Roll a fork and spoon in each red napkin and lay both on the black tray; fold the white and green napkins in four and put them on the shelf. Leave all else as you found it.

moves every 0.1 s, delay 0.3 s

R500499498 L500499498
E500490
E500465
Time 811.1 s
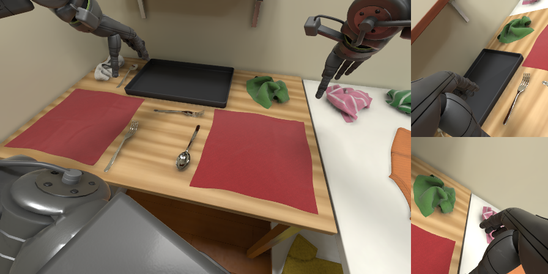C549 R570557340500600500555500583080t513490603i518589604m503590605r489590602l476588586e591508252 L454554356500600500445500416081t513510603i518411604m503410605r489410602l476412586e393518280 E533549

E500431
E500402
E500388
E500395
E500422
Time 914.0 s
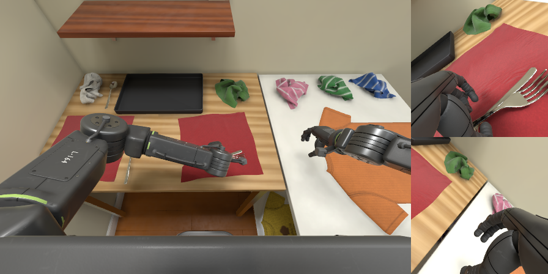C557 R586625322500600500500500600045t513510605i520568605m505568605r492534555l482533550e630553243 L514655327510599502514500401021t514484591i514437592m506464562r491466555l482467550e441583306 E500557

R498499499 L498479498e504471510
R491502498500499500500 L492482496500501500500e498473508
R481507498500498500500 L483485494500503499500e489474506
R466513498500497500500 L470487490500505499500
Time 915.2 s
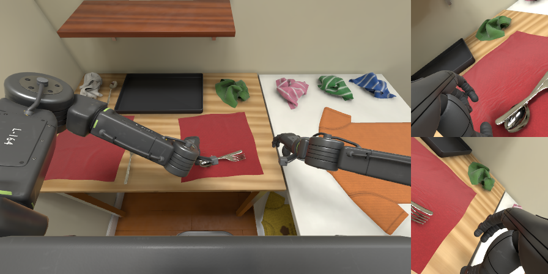C557 R562635321500600500492500600045t513510605i520568605m505568605r492534555l482533550e625564260 L492639321514599501503501400021t514484591i514437592m506464562r491466555l482467550e420562307 E500557

hold
hold
R499499499
Lt500502503i499497504m499500504r500500501
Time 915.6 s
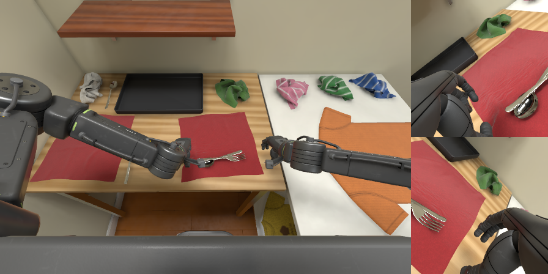C557 R556638320500600500490500599045t513510605i520568605m505568605r492534555l482533550e622568265 L487638319514599500500500400021t514484591i514437592m506464562r491466555l482467550e414560305 E500557

Lt500508510i500489511m499499517r500502510l501502505
Lt501518513i502480512m498476537r499493532l501500521
Lt500523509i503478507m498454538r496463545l497481538
Li504486502m499455524r498443534l492453533
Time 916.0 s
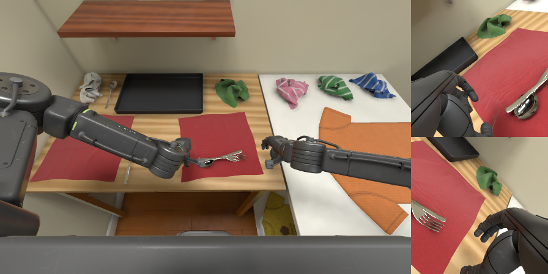C557 R556637320500600500490500599045t513510605i520568605m505568605r492534555l482533550e622568265 L487638319514599500500500400026t514487595i513433597m505464568r491467558l482467551e414560305 E500557

Lt498509499m500471507r499455515l493450516
Lt499504499i502499500m500485500r501476501l497464498
Lr501491499l500483494
hold
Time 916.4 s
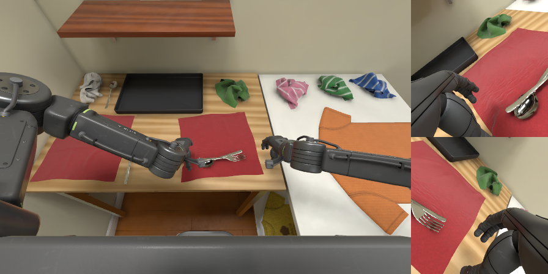C557 R556638320500600500490500599045t513510605i520568605m505568605r492534555l482533550e622568265 L487638319514599500500500400080t514508604i517411604m503421606r489426604l477439592e414560305 E500557

hold
Rt500498500i500503501m500501500r500499501 Lm500499500
Rt500491501i499510501m500507501r500498510l500499503
Rt500484500i498517500m499514501r498510535l501500521
Rt500482498i498516498m498518500r497537545l498520539
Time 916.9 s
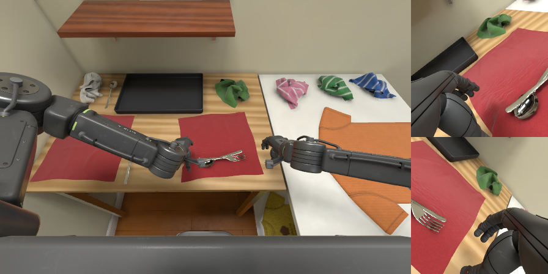C557 R556638320500600500490500599045t513510605i520568605m505568605r492534555l482533550e622568265 L487638319514599500500500400081t513511603i518411604m503411605r490410602l476412586e414560305 E500557

Ri498511498m498515499r496552535l492549534
Rr499543514l493553515
Rr501525500l497533498
Rr501512498l500514494
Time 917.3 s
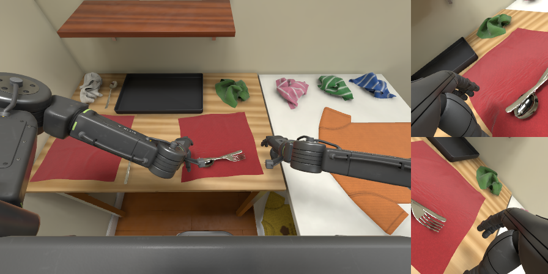C557 R556638320500600500490500599078t513494604i518586605m504584606r489552597l481539582e622568265 L487638319514599500500500400081t513511603i518411604m503411606r490410602l476412586e414560305 E500557

Rt500499500l500506497
Rl500504498
hold
R499500499t500502501i500498501m500498500r500498500l501499500 L500500498t500499500r500502500l500501501
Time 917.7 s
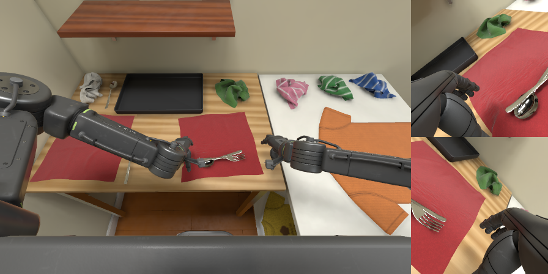C557 R556638320500600500490500599080t513490603i517589604m503590605r489589602l476585587e622568265 L487638319514599500500500400081t513511603i518411604m503411606r490410602l476412586e414560305 E500557

R498502498 L500502497501500500500t500494502i500503501m500502500
R496504498501499500500t500505501i500497501m500496500r500496500l500498501 L500504496t500497501m500503500r500503500l500502501
R495506497t500503501m500499500r500496500l500498501 L499506496501500501500t500496501i500504501m500505500r500503500l501503502
R493507497t500501500i501500500m500499500 L500507495t500494500i500505500r500504500
R492508497t500503500i500497500m500495500r500495500l500499501 L500508494501500502500i500505500m500504500r500504500
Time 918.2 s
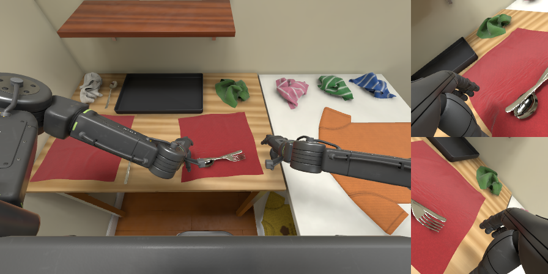C557 R556638320500600500490500599080t513490604i517588605m503588605r489588602l477586586e622568265 L487638319514599500500500400081t513509604i518411604m503411606r490412602l476413586e414560305 E500557

R491509497501500500500t500504500i500494500m500491500r500495500l500497502 L500509493t499496500i500504500m500504500r500504500l500504502
R491509496t500505500i500492499m500495500r500495500l500494503e494507508 L500510493501500502500t499495500i500505500m500504500r500504500l500507503e508506502
R491510496t500508500m500494500r500495500l500492504 L500511492501500502500t500495500i500505500m500507500r500507500l500505502
R491511496501500500500t500507500i500498498m500495500r500495500l500491503 L501511492501500502500i500505500m500510500r500509500l500507502
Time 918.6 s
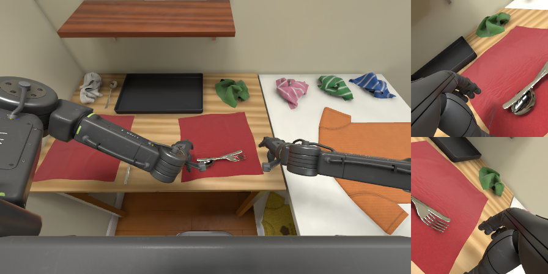C557 R554640320500600500489500599078t513494604i518584606m503586605r489584602l477585587e621570266 L487640318513599501500501400073t513502605i518418605m503416605r490416602l477416588e415562305 E500557

R491512496501500500500t500507500i500494499m500491500r500492500l500490502 L500511492501500502500t500493500i500507500m500512500l500509501
R490512496t500505500i500495500m500495500r500495500l500495500 L500512493501500502500t500495500i500505500m500505500l500508501
R491512496501500500500t500508500i500492500m500493500r500492500l500499499 L500512493501500502500t500492500i500507500m500505500r500504500l500507500
R491512496501500500500t500505500m500495500r500495500l500502498 L500512493501500502500t500496500m500505500r500505500l500505500
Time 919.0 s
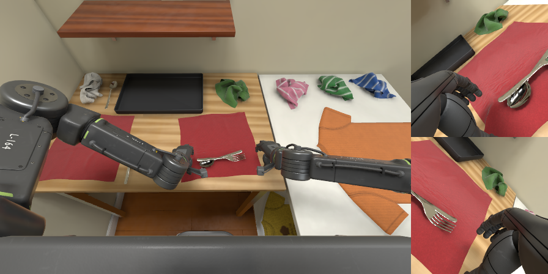C557 R551644319500600501489499599061t513502604i518575605m503577605r490577602l477576591e619573268 L487644315510599502500502400061t513497605i518424605m503424605r490424602l477423591e418565306 E500557

R492512497t500507500i500495500m500495500r500495500l499499498 L500513493501499502500t500493500i500505500r500508500l500505500
R493512497501500500500t500504500i500495500m500495500r500495500l499495498 L500513494t500496500i500505500m500506500r499505500e509508501
R495513497t500504500i500495500m500495500r500495500l500499499 L500513496501500501500t500496500i500505500m500505500r499505500l500503500e508507501
R496513497t500504500i500495500m500495500r500495500l500496500 L500512497t500496500i500505500r500504500
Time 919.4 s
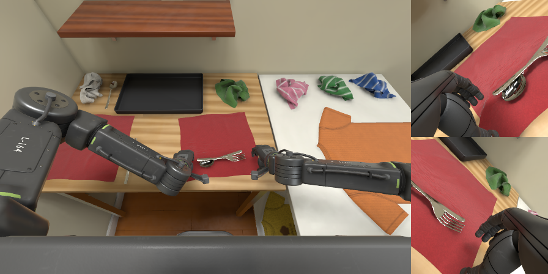C557 R547649318500600503489497599045t513510604i517567605m503568605r490568602l478569593e616578270 L487649313507600503500503400045t513490605i518432605m503433606r490431602l477434591e421570306 E500557

R497512498t500504500i500497500m500496500 L500512497500500501500t500496500r500504500
R498513499t500501500m500499500r500498500 L500512498m500502500
R499513499t500507499i500496499m500498499l500499500 L499513499t499500500m500501500
R499512499t500501500i500499500m500499500 L499513499t500499500
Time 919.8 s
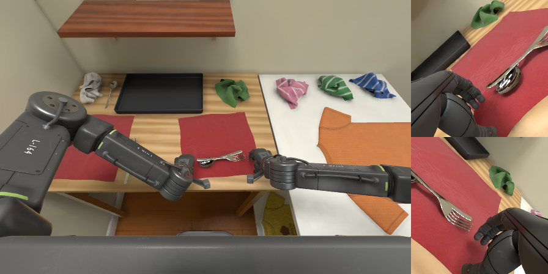C557 R546653317500600503489497599035t513514605i517562605m503563605r490563602l477566592e615580271 L488653312506600504500504400035t513485605i518437605m503438606r489437602l477437591e423572306 E500557

R499510499i500501500m500500501 L499510499
Rt500499500m500500501 L500506499
hold
hold
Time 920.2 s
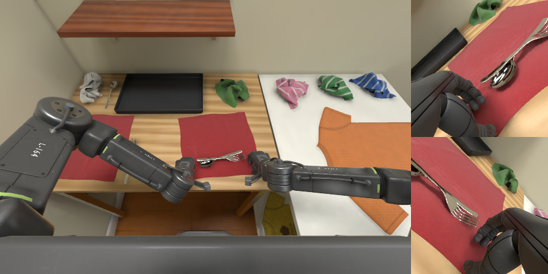C557 R545658317500600503489497599027t513519604i517558605m503560605r490561602l477563592e614582271 L488658312505600504500504400031t512483605i518439605m503440606r489439602l477437591e424575305 E500557

hold
R500500499 L499500499
R500503500 L499502499
R500505500 L499504499
R499505500 L499504499
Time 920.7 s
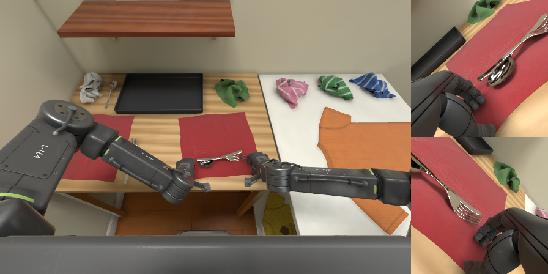C557 R545659317500600503489497599029t513518604i517561605m503560606r490561602l477563592e613583271 L488659312505600504500504400030t513482605i518439605m503440606r489439602l477437591e424577305 E500557

L499504499
L499503499
R500502500t501499501 L499502500
Rm500500499
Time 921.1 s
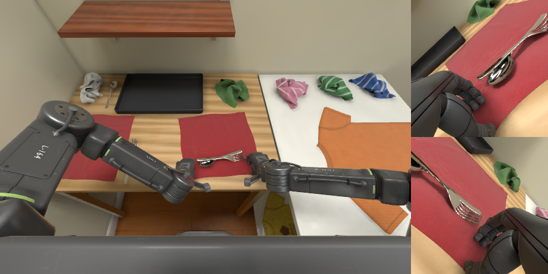C557 R545660318500600503489497599029t512518604i517561605m503560606r490561602l477563592e613584272 L488660312506600504500504400029t513481604i518439605m503440606r489439602l477437591e424577305 E500557

Lt500502501
hold
hold
Lt500502500
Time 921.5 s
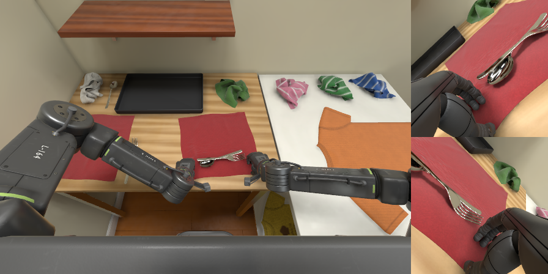C557 R545660318500600503489497599030t512518604i517561605m503560605r490561602l477563592e613584272 L488660312506600503500503400030t513481604i518439605m503440606r489439602l477437591e424577305 E500557

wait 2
Rt501501500m500501500r500497500l500498500 Lt500499500i500501500m500501500r500503500l500503500
R500502499t501510498i500495499m500498500r500494500l500495500 Lt501490498i500506499m500503499r500506500l500507500
R500501499t502520495i500490498m500495499r500495500 L499501499t501480495i500510498m500506498
Rt503530489i500485496m500492498 Lt502477493i500512497m500507498r500504500
Rt502521492m500493498r500497500l500497500 Lt502478491i499512496m500508498r500503500l500503500
R499500499t501508497i500494499m500495499r500496500l500496500 L500500499t499513504i500495502m500498501r500501500l500501500
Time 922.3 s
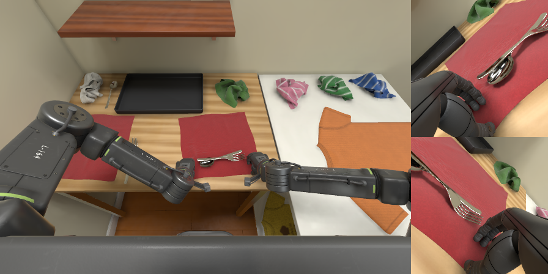C557 R545660318500600503489497599024t513522604i517558605m503560605r490557602l477560592e613584272 L488660312506600503500503400023t513477604i518442605m503442605r489443603l477442591e424577305 E500557

R499501498t498480507i500508503m500503502r500498500l500497500 L500501498m500496502r500497500l500497500
R499499499r500503500l500503500 L499499499
L499499499
Rt500491502i500506501 Lt499507502m500498501
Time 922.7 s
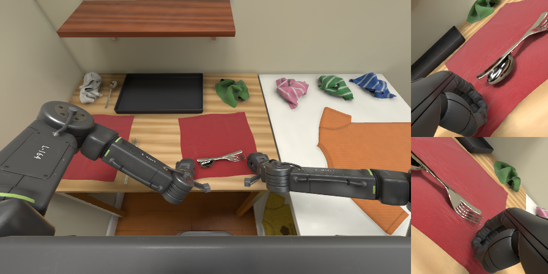C557 R545660317500600503489497599000t514542598i518549603m503552603r490553602l476555592e613584271 L488660312505600504500504400005t514465601i517448604m503447604r489446602l476445591e424577304 E500557

R500500499t500494501i500502500 Lt499506501m500499500
Rt500494501
Rt500494501i500499500 Lt500506501
hold
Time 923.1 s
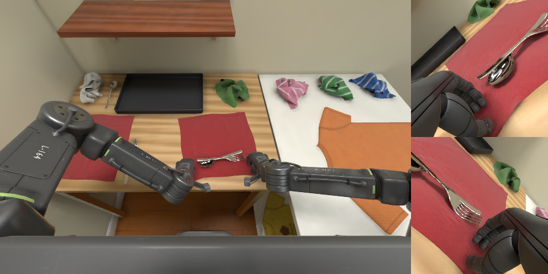C557 R545660318500600503489497599019t512525604i518557605m503556605r490557602l476559592e613584271 L488660312506600504500504400020t513476604i518444606m503443605r489443603l476441591e424577304 E500557

hold
Rt500496501
hold
Rt500500501i500498500m500499500r500498500l500498500 Lt499500500i500502500m500503500r500502500l500502500
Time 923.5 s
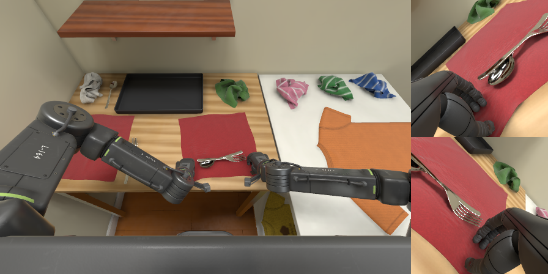C557 R545660318500600503489497599022t513522604i518557605m503556605r490557602l476559592e613584271 L488660312506600504500504400023t513478605i518444606m503443605r489443603l476441591e424577305 E500557

R500502499t501508499i500496499m500498500r500494500l500494500 Lt500492498i500505499m500502499r500507500l500506500
Rt502520494i500489497m500495499 L499502499t500498500i500502500m500502500r500502500l500502500
Rt503530487i499484494m500491497r500495500l501495500 Lt501489497i500506498m500502499r500505500l501505500
Rt499497501i500501501m500499500r500501500l501501500 Lt500501501i500501501m500501501r500500499l501500500
Rt499493503i500504502m500501501r500498500l500497500 Lt500496499i500503499m500501500r500504500l500503500
R499501499t500499501i500499500m500501501r500497500l500497500 L500501499t501485495i499508497m500504499r500503500l500503500
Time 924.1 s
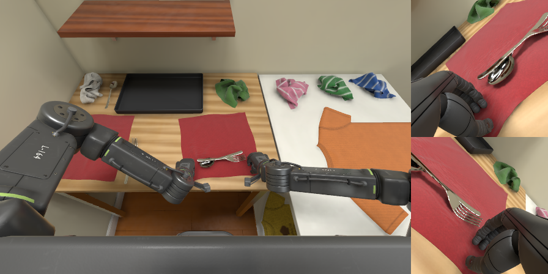C557 R546660318500600503489497599005t514534602i518549604m503553605r490552602l476554592e613584271 L488660312506600504500504400016t513474604i518447605m503445605r489447603l476445591e424577305 E500557

Rt501507498i500497499m500498500r500496500l500496500 Lt503473487i499516493m500508497r500504500l500505500
Rt501504499i500498500m500498500r500497500 L500502499t503479490i499512496
Rt500498501i500501501m500500501l500498500 L499501499t502488494i500509497m500504499r500503500
R500502498t500496502 L499501499t502497499i500507498m500500501l500502500
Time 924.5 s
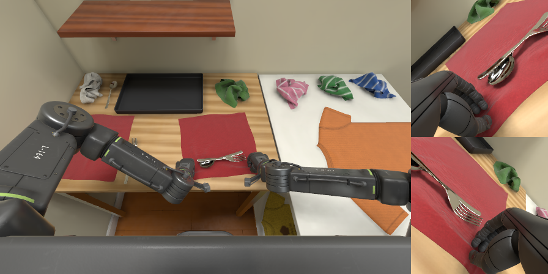C557 R546660318500600503489497599004t513533602i517549604m503551604r490550602l477551592e613584271 L488660312505600504500504400006t513468602i517451604m503447604r489450602l477448592e424577304 E500557

Rr500499500 L499502499t502500501i500505499r500503500l500502500
Rt500497502r500499500l500499500 Lt501503502i500503500m500499501l500502500
Rr500498500l500499500 Lt501504502i500502500m500499501r500502500l500502500
Rt500496501i500502501r500499500 Lt501504502
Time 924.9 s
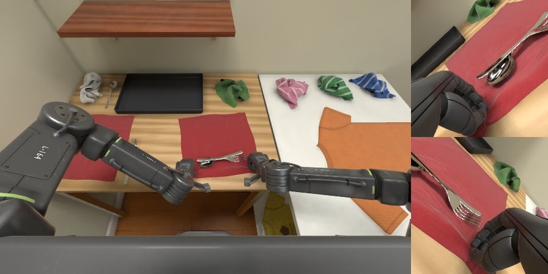C557 R545660318500600504489496599001t513535603i517548604m503550604r490547602l477548592e613584271 L488661312506600504500504400000t512460600i517453604m503453603r489454602l477452592e424578305 E500557

Rt500495501r500501500l500501500 Lt500505502i500499500m500499501r500499500l500499500
R500502499i501500501m500499501r500503500l500503500 Lt500506503i500498501m500499502r500496500l500496500
Rt500502500i500499500m500499500r500500499l501500500 Lt501498500i500502500m500500501r500501500l500501500
Rt501515494i500493497m500497498r500499500l500499500 L499502499t502486494i500508497m500502499l500502500
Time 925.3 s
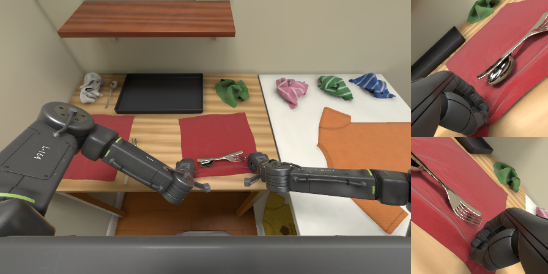C557 R546660318500600504489496599001t513535603i517548604m503550605r490546602l477547592e613584271 L488660312506600504500504400000t513463602i517454604m503453604r489456602l477454592e424578305 E500557

Rt503526487i499487494m500493497r500498500l500498500 Lt503480490i500512495m500504498r500504500l500504500
Rt504526485i499486494m500493497 Lt503480489i499513494m500505498
Rt505525484i499485493l500499500 Lt504477486i498516492m501506497
R500502499t505526484i500484493m501495498r500499500l500499500 Lt505476485m501507497
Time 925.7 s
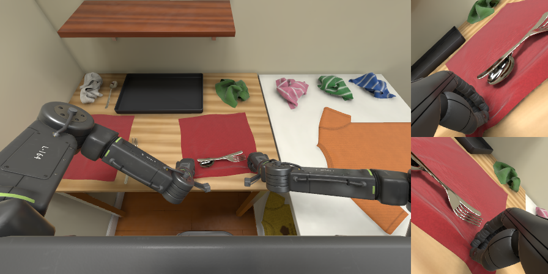C557 R546660318500600504489496599000t513538602i517547604m503547603r490546602l477548592e613584271 L488660312506600504500504400000t513461601i518455604m503454604r489456602l476455592e424577305 E500557

Li499517492
Ri503483493m501494498r500499500l500499500 Lm500507497r500501500
Rr500499500 Lm500508497l501501500
Ri502482492m500494497l500499500 Lt505476485
